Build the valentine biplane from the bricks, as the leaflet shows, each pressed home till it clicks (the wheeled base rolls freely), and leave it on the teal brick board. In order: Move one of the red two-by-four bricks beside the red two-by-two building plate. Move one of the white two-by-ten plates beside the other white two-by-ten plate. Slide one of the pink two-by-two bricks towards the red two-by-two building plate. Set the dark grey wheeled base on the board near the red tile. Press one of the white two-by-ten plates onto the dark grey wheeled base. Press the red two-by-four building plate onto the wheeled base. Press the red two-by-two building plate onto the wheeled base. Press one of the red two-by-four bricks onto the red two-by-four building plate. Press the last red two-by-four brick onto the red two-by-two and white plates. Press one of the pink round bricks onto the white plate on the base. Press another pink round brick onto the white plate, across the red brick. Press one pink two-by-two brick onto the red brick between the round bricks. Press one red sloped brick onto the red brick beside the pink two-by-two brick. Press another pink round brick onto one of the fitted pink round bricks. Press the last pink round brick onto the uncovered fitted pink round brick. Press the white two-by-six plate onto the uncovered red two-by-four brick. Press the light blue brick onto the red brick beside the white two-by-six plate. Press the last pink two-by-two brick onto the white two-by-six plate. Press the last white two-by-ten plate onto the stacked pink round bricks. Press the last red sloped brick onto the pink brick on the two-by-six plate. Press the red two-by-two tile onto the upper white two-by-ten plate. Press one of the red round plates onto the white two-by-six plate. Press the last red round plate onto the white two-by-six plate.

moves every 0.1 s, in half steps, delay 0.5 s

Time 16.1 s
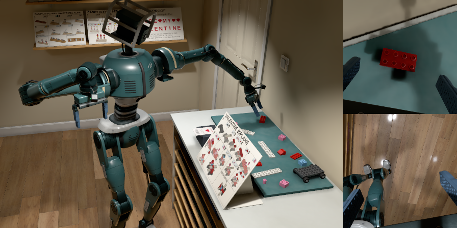C527 R422681582500600500421500438110e358660602 L642766772547587482464500407110e556673782

L513540494
L521548488
L525544491
L519532493
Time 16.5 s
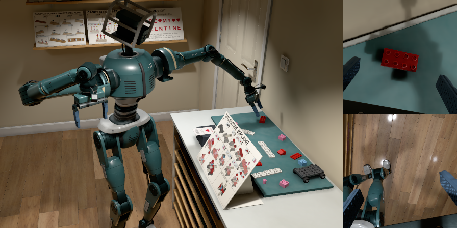C527 R422681582500600500421500438110e358661602 L642766773546587482464500407110e556673782

L511522496
L504512499
L502506499
hold
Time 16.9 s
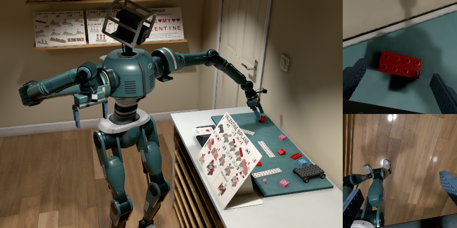C527 R422681582500600500421500438110e358661602 L646773771546587482464500407087e560678777

hold
hold
L500500500499500498471
hold
